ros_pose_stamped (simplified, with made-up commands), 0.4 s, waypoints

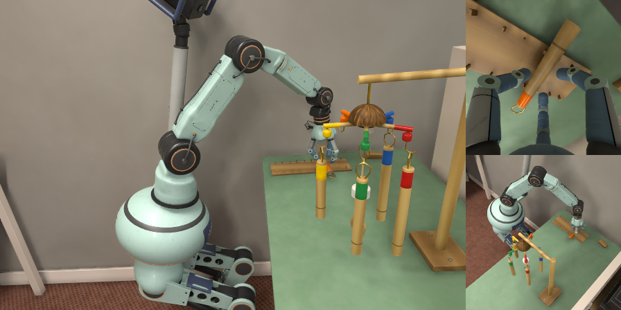R 502 206 42, 13 0 -99, 99 0 13, 46, tips 0 -30 146, 27 16 146, -27 15 147. Base. Camera 213 -1007 641, -6 91 -42, 100 2 -9
pose: {position: {x: 0.5018, y: 0.2058, z: 0.0424}, orientation: {x: 0.706, y: 0.706, z: 0.047, w: 0.044}}
gripper: {position: 0.0457}
thumb: {thumb_x: 0.0000, thumb_y: -0.0304, thumb_z: 0.1461}
index: {index_x: 0.0269, index_y: 0.0156, index_z: 0.1461}
middle: {middle_x: -0.0270, middle_y: 0.0153, middle_z: 0.1465}
base: {forward: 0.0000, left: 0.0000, turn_left: 0.000}

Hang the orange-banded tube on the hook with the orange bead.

pose: {position: {x: 0.5042, y: 0.2047, z: 0.0255}, orientation: {x: 0.706, y: 0.706, z: 0.044, w: 0.044}}
gripper: {position: 0.0357}
thumb: {thumb_x: 0.0000, thumb_y: -0.0249, thumb_z: 0.1461}
index: {index_x: 0.0226, index_y: 0.0129, index_z: 0.1461}
middle: {middle_x: -0.0214, middle_y: 0.0125, middle_z: 0.1465}
base: {forward: 0.0001, left: 0.0000, turn_left: 0.000}
